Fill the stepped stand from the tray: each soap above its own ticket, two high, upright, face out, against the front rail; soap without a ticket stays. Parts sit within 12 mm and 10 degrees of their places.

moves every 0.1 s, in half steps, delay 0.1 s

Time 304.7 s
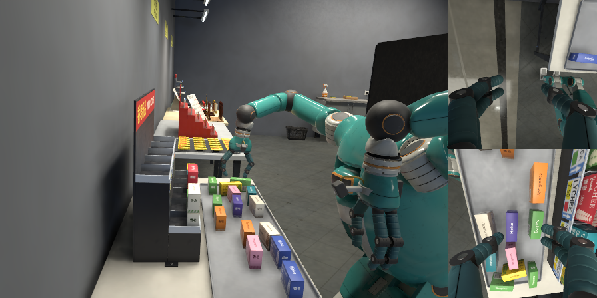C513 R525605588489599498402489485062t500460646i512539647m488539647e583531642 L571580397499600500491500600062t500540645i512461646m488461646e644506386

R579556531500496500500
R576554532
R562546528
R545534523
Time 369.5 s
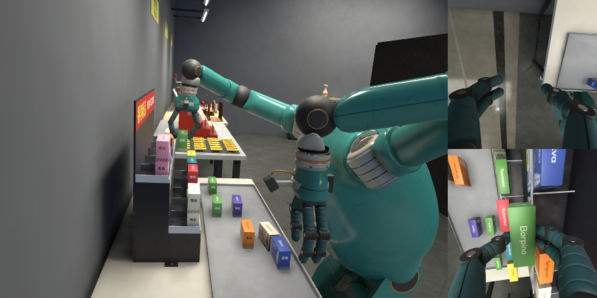C513 R464563568491600499401491491032t500475645i512524646m488524647e520530617 L542580400500600500491500600062t500540645i512461646m488461646e615506389

R438498488
R467498497
R490500501
R499500502
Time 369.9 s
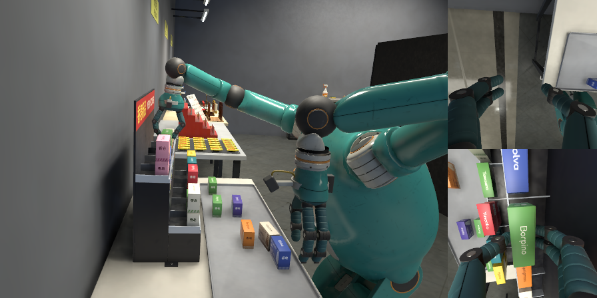C513 R455563567490600499401490491032t500475645i512524646m488524647e516530611 L542580400500600500491500600062t500540645i512461646m488461646e615506389

hold
R500502500
R498516499500498500500t500507498i500495499m500494498
R499530497502496501500i500496499
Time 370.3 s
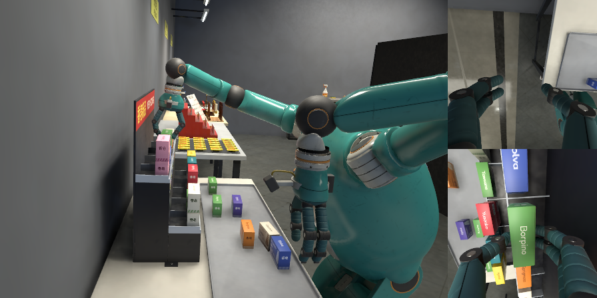C513 R455564567490599499401490490032t500475645i512524646m488524647e516530612 L542580400500600500491500600062t500540645i512461646m488461646e615506389

R501536498t500506498m500495498
R503532499m500495499
R503524502t500505499i500497499m500496499
R503516499
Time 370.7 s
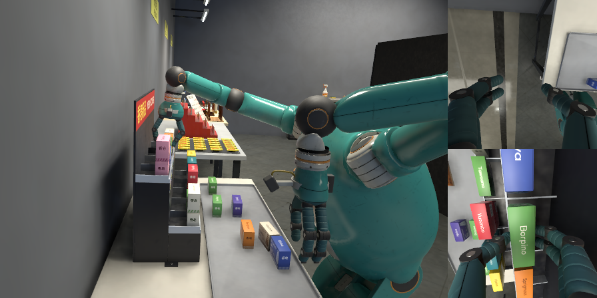C513 R455571566489599500401489489032t500475645i512524646m488524647e516534613 L542580400500600500491500600062t500540645i512461646m488461646e615506389

hold
hold
hold
Rt500504499i500498500m500497500
Rt500501500i500499500m500499500
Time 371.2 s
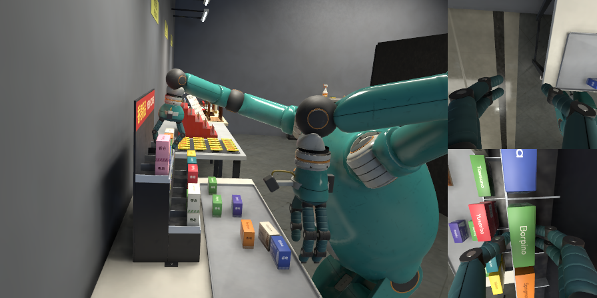C513 R456572566489599500401489489032t500475646i512524646m488524647e516534614 L542580400500600500491500600062t500540645i512461646m488461646e615506389

R500498500t500499500i500501500m500501500
R500494500t500498500i500502500m500502500
R500478500t500497500i500503500m500503500
R500460500t500496500i500505500m500504500
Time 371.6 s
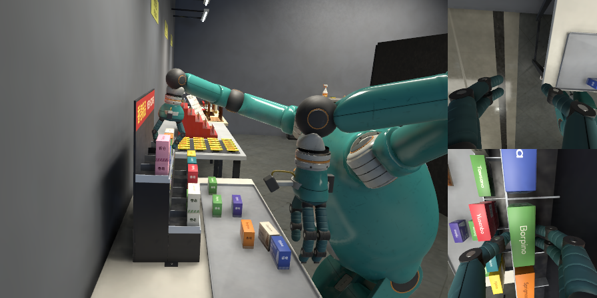C513 R456571566489599500401489489036t500473646i512526647m488526647e516533613 L542580400500600500491500600062t500540645i512461646m488461646e615506389

R503440502t500488500i500512500m500512500
R510430503t500488500i500511500m500512500e503464490
R527448509e517460510 Le498500499
R548478516499500497500e531472534
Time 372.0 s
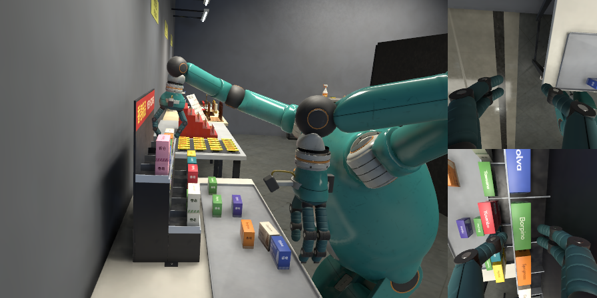C513 R457558567489599499401489489057t500462646i512536647m488536647e518526613 L542580400500600500491500600062t500540645i512461646m488461646e615506389

R569514525500502496500i500502500
R581540527501502494500
R582556530500502491500
R576562532500504491500
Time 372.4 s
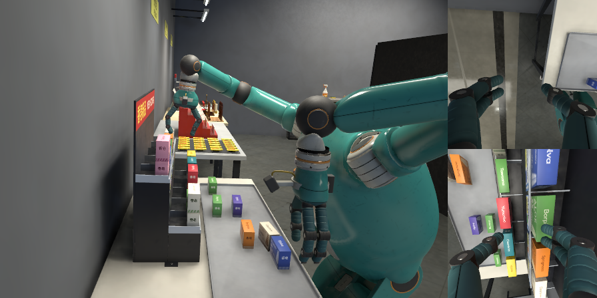C513 R473563572492600500401492490062t500460646i512539647m488539647e527527625 L542580400500600500491500600062t500540645i512461646m488461646e615506389

R572566531499504490500
R572568531500502488500
R568570534501502489500
R565572535500504491500
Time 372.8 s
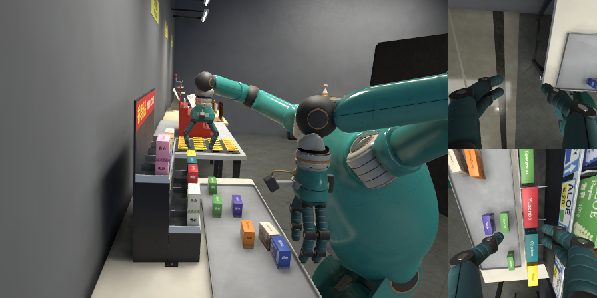C513 R489577579499600500400499492062t500460646i512539647m488539647e538531636 L542580400500600500491500600062t500540645i512461646m488461646e615506389

R564576534499504490500
R557578532499502490500
R550584530500502491500
R539588529500502491500
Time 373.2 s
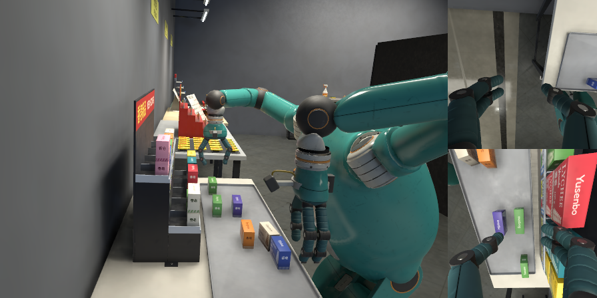C513 R502594586506600500400506495062t500460646i512539647m488539647e548532642 L542580400500600500491500600062t500540645i512461646m488461646e615506389

R523594524499502493500
R507594520500502496500
R493578512499502497500
R484558507
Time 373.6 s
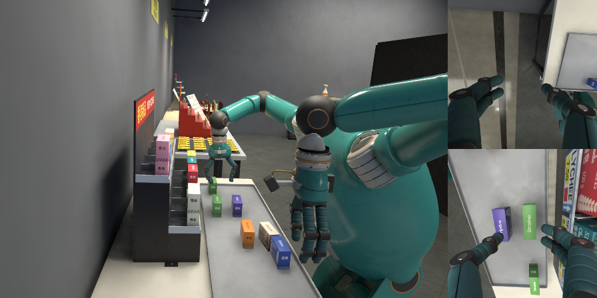C513 R506614591511599500401511496062t500460646i512539647m488539647e549538643 L542580400500600500491500600062t500540645i512461646m488461646e615506389

R489532503
R497510501
hold
hold
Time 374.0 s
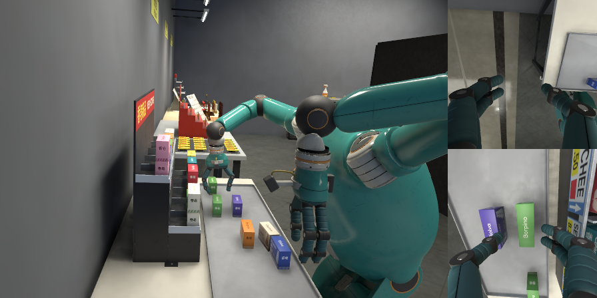C513 R505620591511599500401511496062t500460646i512539647m488539647e547539643 L542580400500600500491500600062t500540645i512461646m488461646e615506389

hold
R497516501t500504500i500496500m500496500
R496532500502498501500t500505500i500495500m500495500
R497544501t500505500i500495500e485512494
R499546502t500505500i500495500m500495500
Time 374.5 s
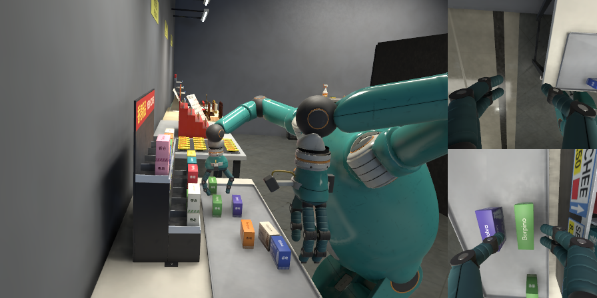C513 R504625591511599501401511496055t500463646i512536647m488536647e545542642 L542580400500600500491500600062t500540645i512461646m488461646e615506389

R498540499t500505500i500495500m500495500
R500532500t500506500i500495500m500494500
R500520500t500506500i500495500m500494500
R500510500t500506500i500495500m500494500
